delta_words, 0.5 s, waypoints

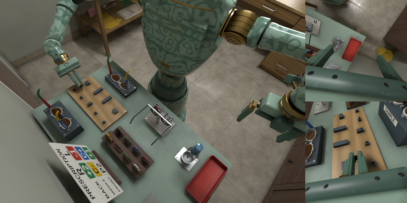R -325 709 503, 56 59 -58, -73 0 -69, 9. L 347 449 182, 0 100 0, 85 0 -53, 110. Base. Camera 759, 5 86 50, 100 -6 0

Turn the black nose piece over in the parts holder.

R right 1 down 7 away 1 tipnear 18 ccw 1 tipright 17 close 9 L right 0 B500500500
